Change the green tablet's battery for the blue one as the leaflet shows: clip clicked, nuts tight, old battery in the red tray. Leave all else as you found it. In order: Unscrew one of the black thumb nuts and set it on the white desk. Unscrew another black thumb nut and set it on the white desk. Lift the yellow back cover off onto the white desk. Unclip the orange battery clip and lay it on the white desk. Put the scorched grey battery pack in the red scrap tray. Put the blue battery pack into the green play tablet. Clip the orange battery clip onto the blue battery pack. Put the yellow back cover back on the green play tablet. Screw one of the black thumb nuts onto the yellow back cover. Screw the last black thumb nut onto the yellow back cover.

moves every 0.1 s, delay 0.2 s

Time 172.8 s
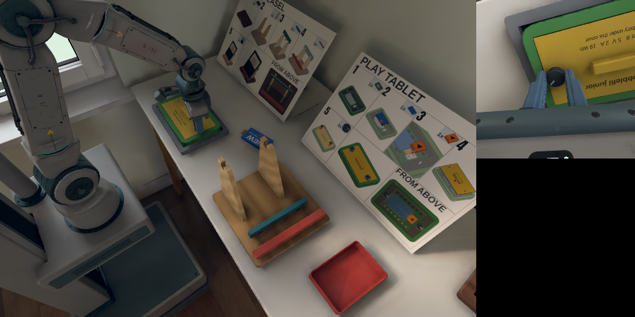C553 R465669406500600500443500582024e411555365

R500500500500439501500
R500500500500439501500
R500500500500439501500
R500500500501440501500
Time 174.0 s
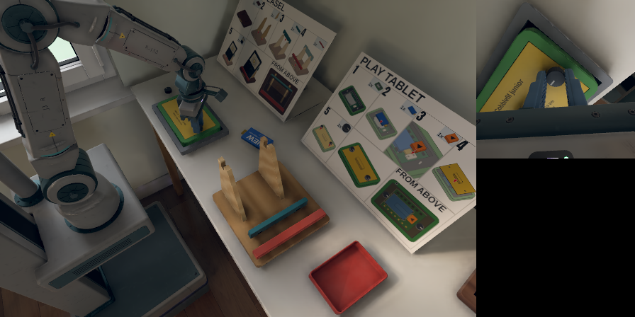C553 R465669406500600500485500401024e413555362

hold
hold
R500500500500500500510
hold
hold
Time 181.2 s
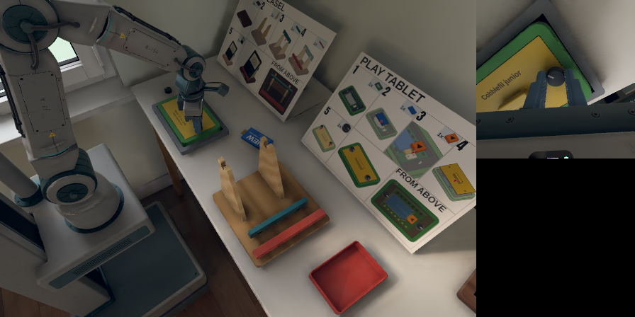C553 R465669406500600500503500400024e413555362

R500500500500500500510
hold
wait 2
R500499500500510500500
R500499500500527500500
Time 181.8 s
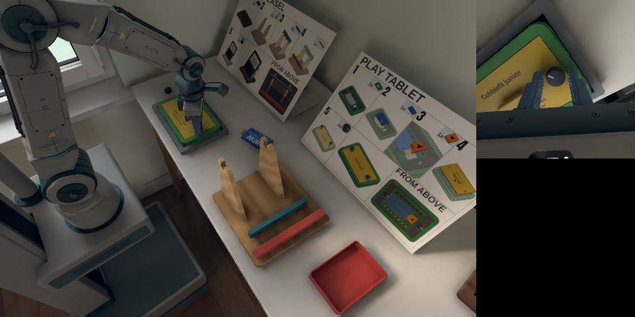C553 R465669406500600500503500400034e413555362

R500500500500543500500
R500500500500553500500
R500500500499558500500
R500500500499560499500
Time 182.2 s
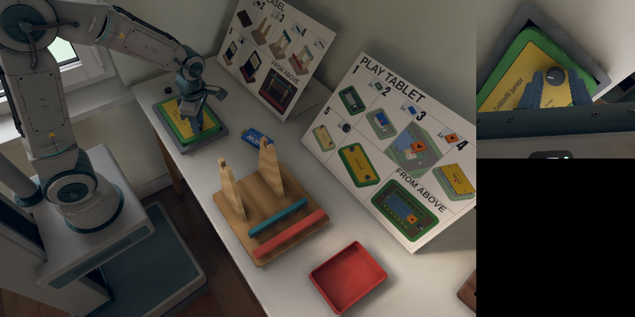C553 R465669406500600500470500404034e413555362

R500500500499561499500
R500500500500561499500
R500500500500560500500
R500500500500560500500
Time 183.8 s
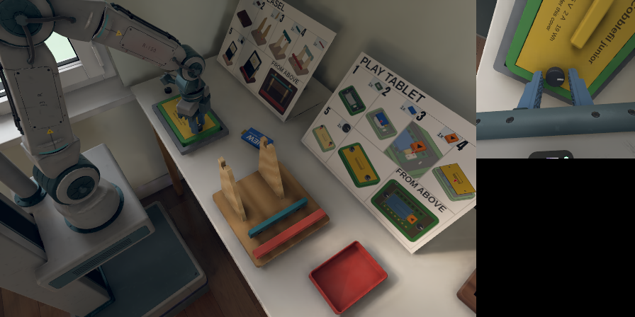C553 R465669406500600500549500587034e410556366

R500500500500557499500
R500500500500552500500
R500500500500538500500
R500499500500519500500
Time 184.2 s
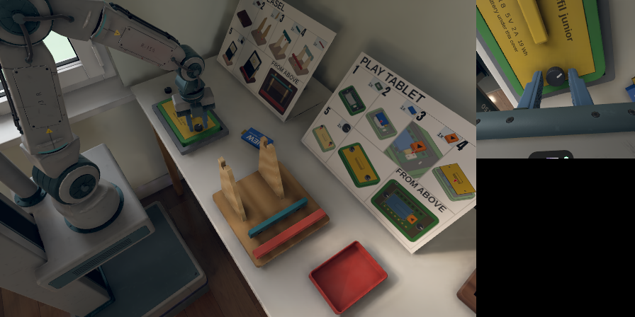C553 R465669406500600500597500523034e409556367

hold
R500500500
R500500500500500500500
hold
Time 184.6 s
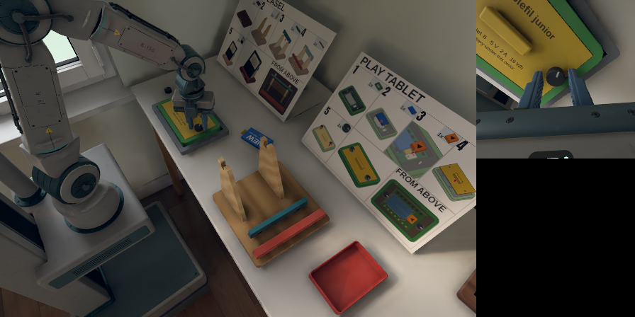C553 R465669406500600500599500489034e409556367

R500500500
R500500499500500500466
hold
R500500500
hold
R500500500500497500500
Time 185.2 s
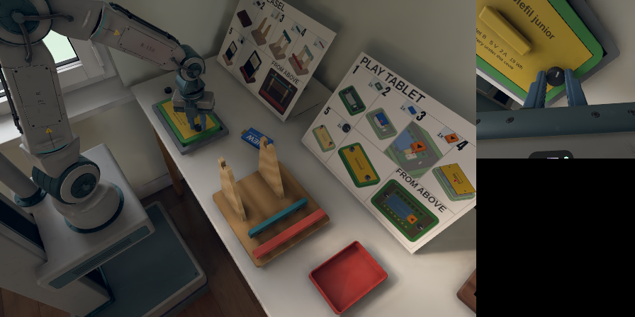C553 R465669406500600500599500488024e409556367

R500500500500482500500
R500500500500465500500
R500500500500451500500
R500500500500444500500
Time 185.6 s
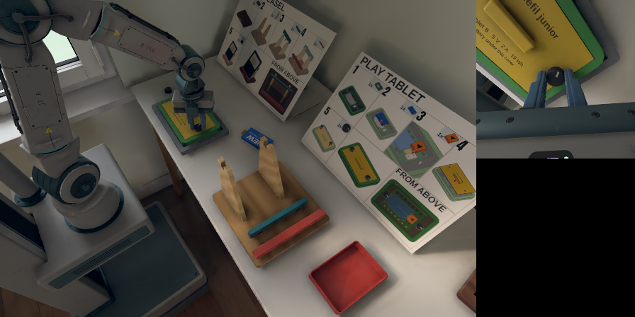C553 R465669406500600500600500504024e409556367

R500500500500440501500
R500500500500440501500
R500500500500440501500
R500500500500439501500
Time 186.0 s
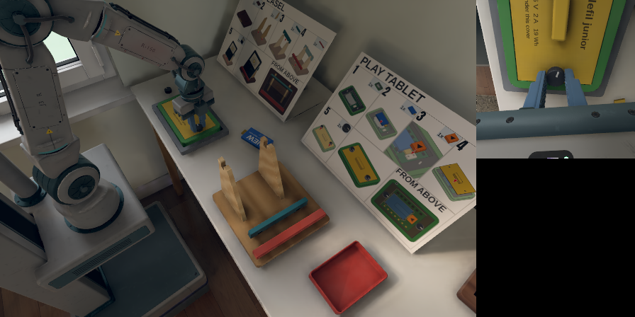C553 R465669406500600500560500580024e410555366

R500500500500439501500
R500500500500440501500
R500500500500440501500
R500500500500439500500
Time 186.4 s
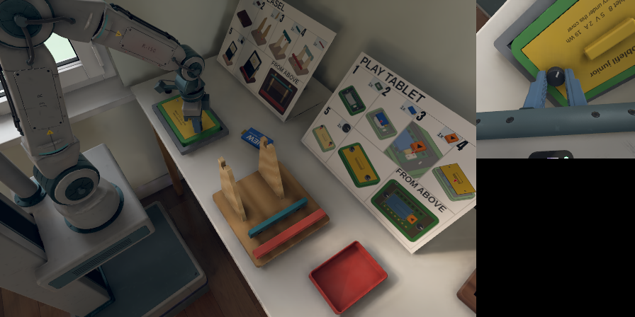C553 R465669406500600500491500600024e410555365

R500500500500439500500
R500500500500439501500
R500500500500440501500
R500500500500440501500
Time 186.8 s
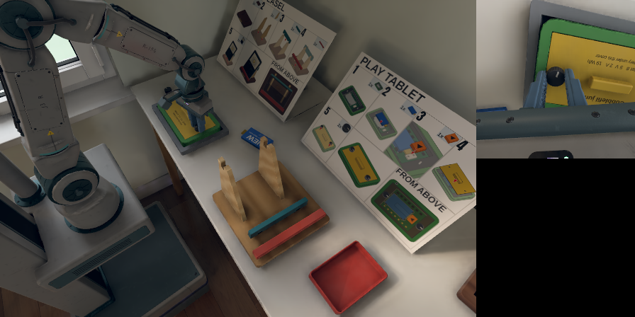C553 R465669406500600500420500559024e411555364

R500500500501440501500
R500500500501439501500
R500500500500439501500
R500500500500439501500
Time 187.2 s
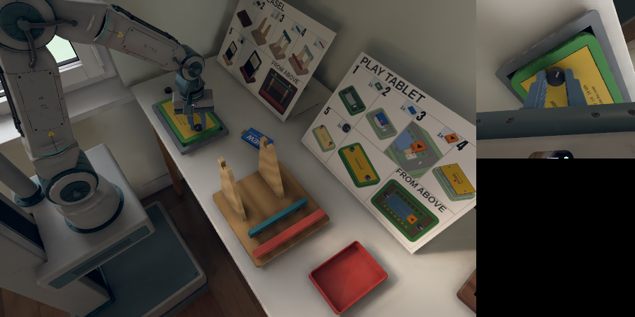C553 R465669406500600500405500469024e412555363

R500500500500440501500
R500500500500441501500
R500500500500445501500
R500499500500453500500
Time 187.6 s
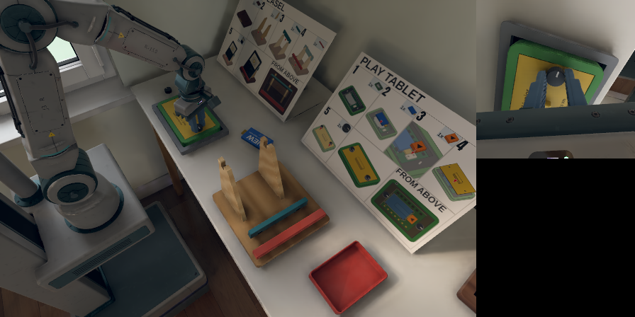C553 R465669406500600500459500409024e413555362

R500497500500471500500
R500495500
R500496500
hold
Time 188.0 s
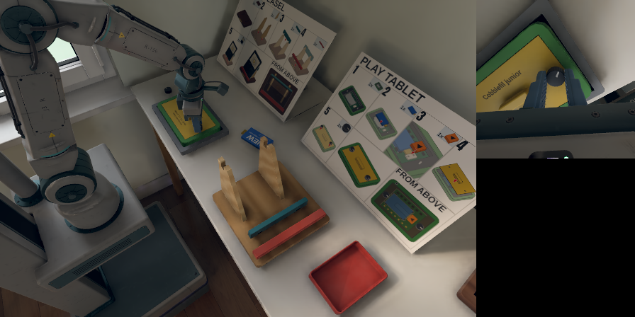C553 R465668406500600500502500400024e413555361

hold
hold
R500492498500502500500
R501486492500505500500
R502486476500512500500
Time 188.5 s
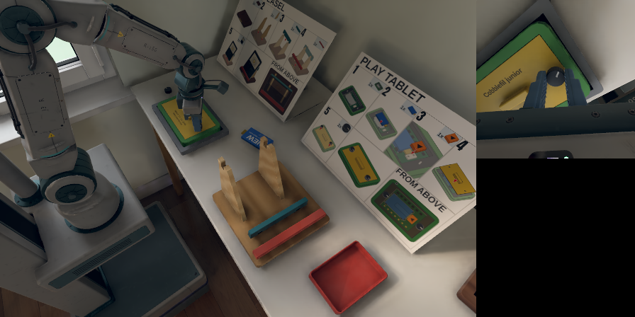C553 R465667406500600500502500400024e413555361

R504493458500519500500
R504504446500526500500
R504515444500529500500
R503528460500525500500
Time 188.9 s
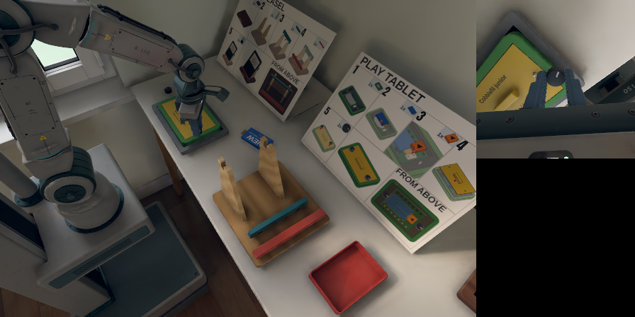C553 R467663395500600500483500402024e407554357

R502533478499518500500
R501529493499509500500
R500519498
R499509500
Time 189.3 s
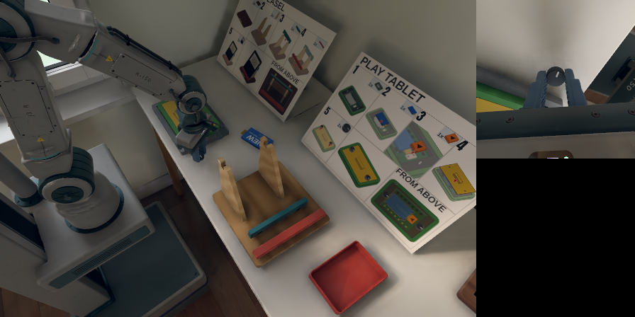C553 R468674380500600500453500412024e409554355

hold
hold
R500500500
hold
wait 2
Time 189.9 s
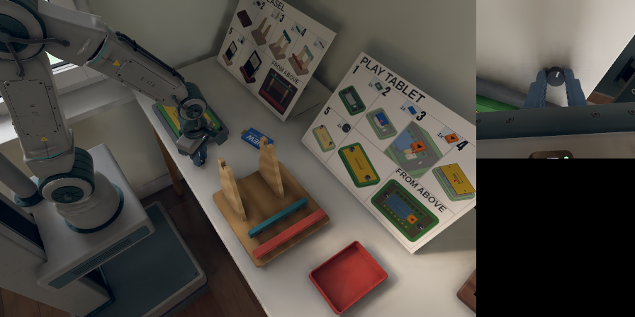C553 R468677380500600500452500412024e413555356

R500500500500500500540
R500500500500500500540
R500500500500500500537
hold
hold
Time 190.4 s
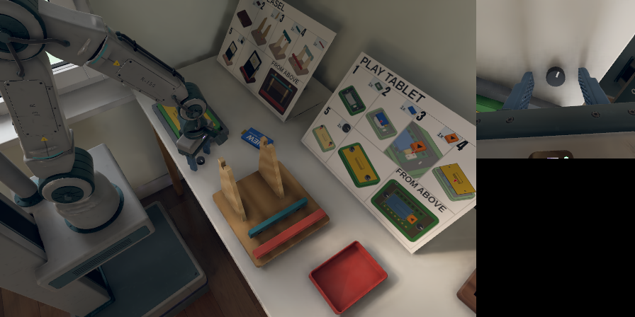C553 R468677380500600500452500412064e413555356

R500494500500501500500
R500487501500502500500
R499473508500507500500
R497463516500513500500
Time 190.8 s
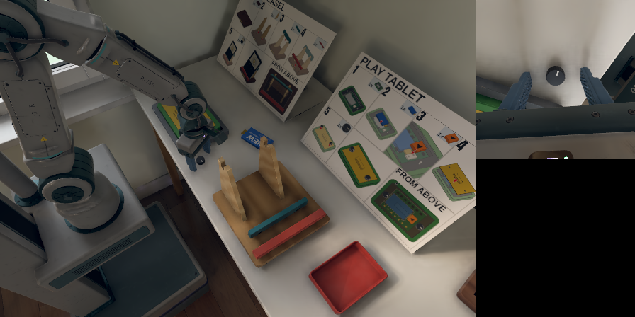C553 R468676380500600500451500413066e412555356

R494464534500520500500
R490474551500524500500
R488487561500524500500
R488495559500522500500
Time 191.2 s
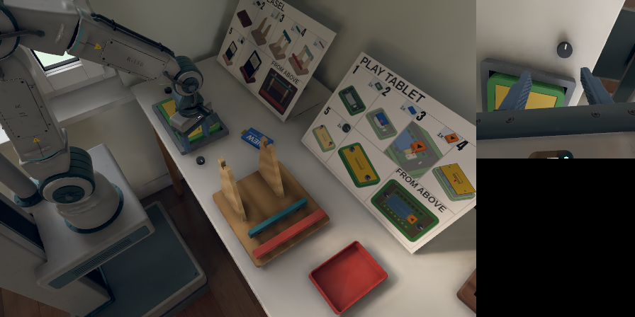C553 R466662390500600500434500425066e404553354

R490500547500517500500
R494501534500511500500
R496501518
R499500507501502500500
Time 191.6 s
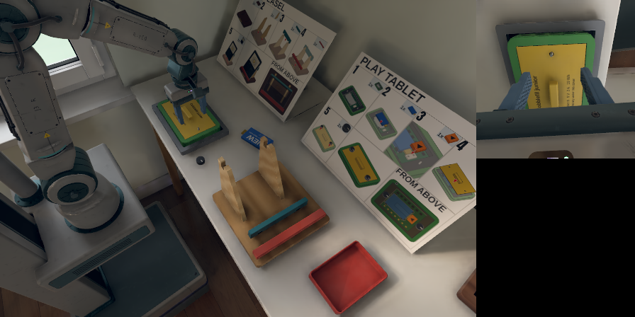C553 R461660411500600499416500445066e407554359

hold
hold
hold
R496503506500500500468
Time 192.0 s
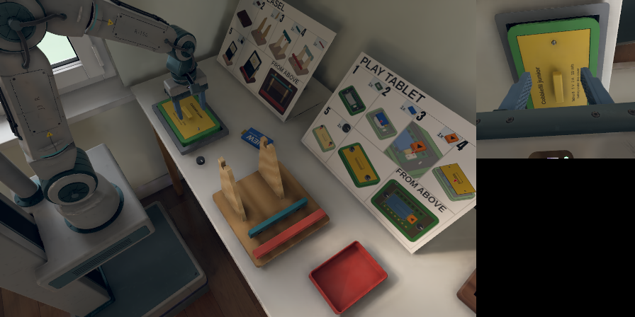C553 R461660414500600500415500448066e409554361

R492506513
R487512521500499501500
R486516523
R490519517500499500500
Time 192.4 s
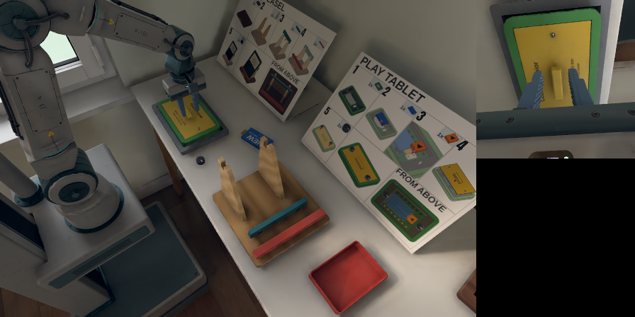C553 R458662417500600500415500448034e409555362

R496518508
R499512501
hold
hold
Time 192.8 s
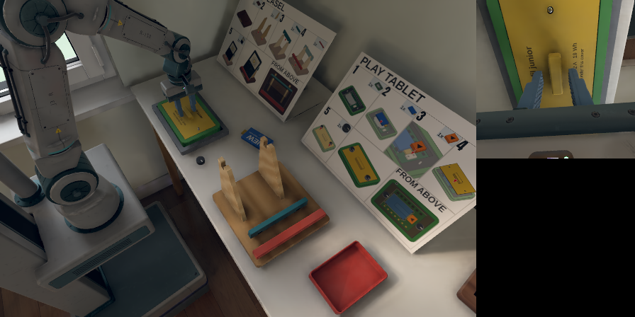C553 R455669423500600500415500447034e413556367

hold
hold
R500500499500500500466
hold
hold
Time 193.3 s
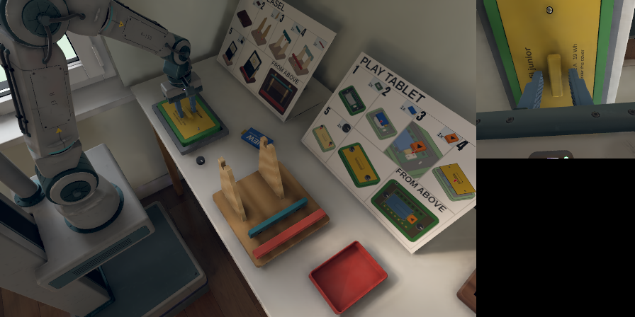C553 R455670423500600500415500447016e414557367

hold
R500496500
R500489500
R506483505
R515479514
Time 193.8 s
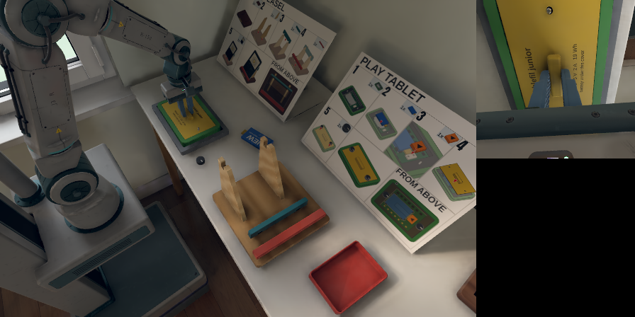C553 R455669423500600500415500447015e414556367

R528483525
R538490535
R545498541
R548502543
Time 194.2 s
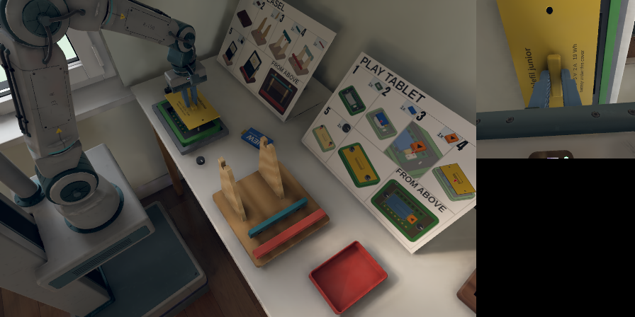C553 R460662428500600500415500447015e415557368

R545508541
R541519537
R531528528
R518532516
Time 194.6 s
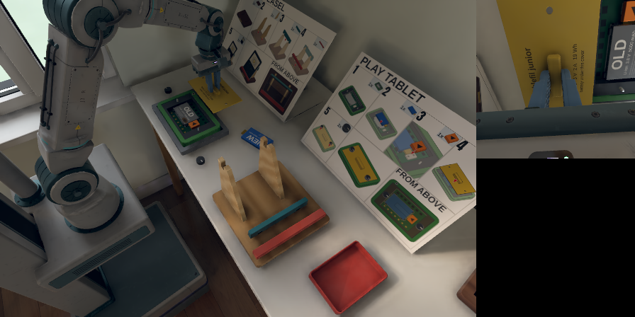C553 R478662445499600500415499447015e431567381

R507528506
R501521501
R500513500
hold
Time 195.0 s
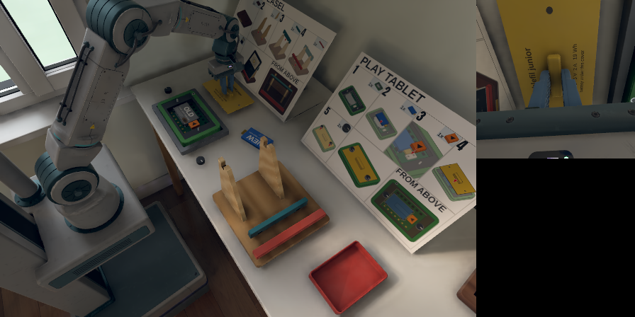C553 R487675453500600500415500447015e440577391

hold
R500500500
hold
hold
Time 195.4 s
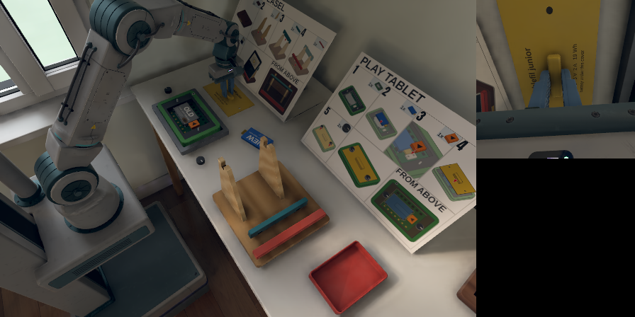C553 R487676453500600500415500447015e441577391

R500500500
R500500500500500500529
hold
hold
R500500500
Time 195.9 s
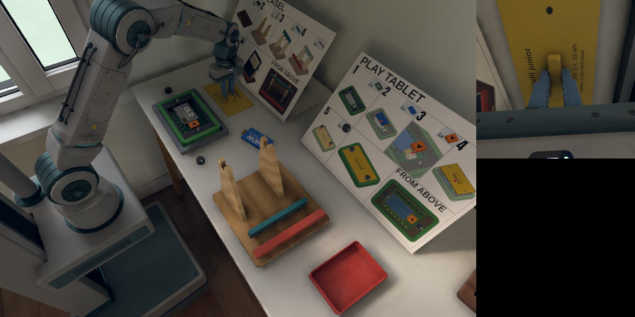C553 R487676453500600500415500447030e441577391

hold
R500495500
R500489499
R495478492
R489469483
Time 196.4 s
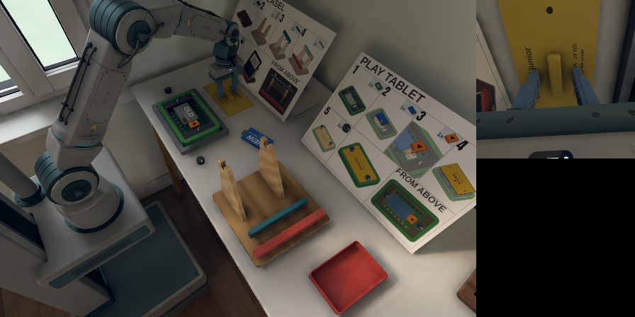C553 R487675453500600500415500447044e440577391

R479472468
R471484455
R465495446
R463498444
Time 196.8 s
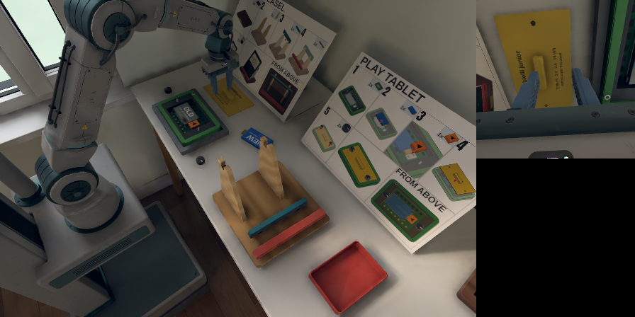C553 R481665444500600500415500447044e434569384

R465499446
R468499450
R475501461
R482503473
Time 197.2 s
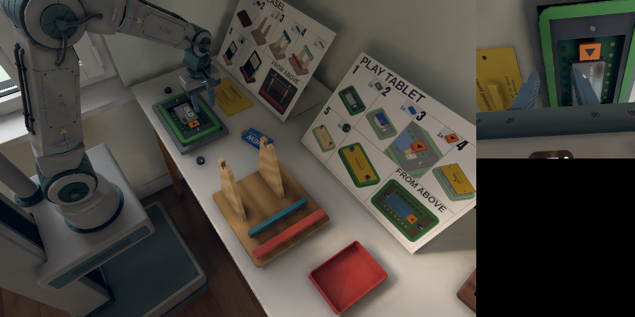C553 R466664420500600500415501447044e416557366

R491504487
R497502495
hold
R500500500
